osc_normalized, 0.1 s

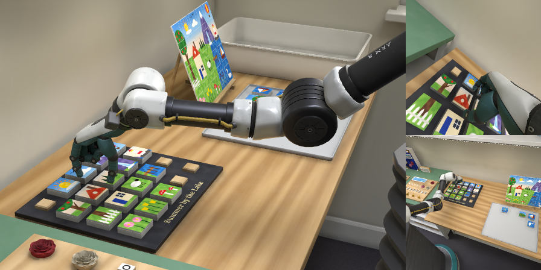R 604 -473 65, 1 0 -100, 89 -47 1, 35, tips 15 13 124, 15 82 126, 7 43 73, -10 41 63, -21 40 57. Base. Camera 580 688 686, -15 -90 -42, -99 15 3

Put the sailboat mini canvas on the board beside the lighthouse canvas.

[-0.096, -0.045, 0.002, 0.000, -0.002, 0.168, 0.26, 0.000, 0.000, 0.000, 0.000, 0.000, 0.000, 0.000, 0.000, 0.000, 0.000, -0.001, 0.007, 0.000, 0.000, 0.000, 0.000, 0.000, 0.000]
